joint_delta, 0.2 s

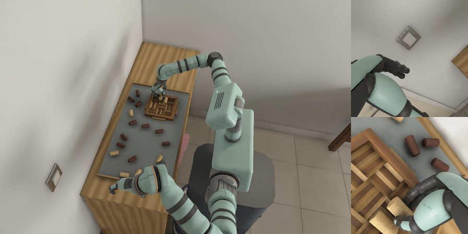R joints 48 91 -51 101 107 -74 45, 455 -435 60, -41 0 -91, 91 0 -41, 17, tips 13 22 104, 18 52 105, 4 52 106. L joints 29 125 18 103 147 -98 59, 404 353 455, 0 0 -100, -100 0 0, 81, tips 13 10 103, 18 -89 104, 3 -90 105. Torso joints 205. Base. Camera 242 696 1367, 6 -60 -80, -98 -18 7

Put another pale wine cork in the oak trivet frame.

R500499500501498500501485t500508498i500495498m500496498 B500500500
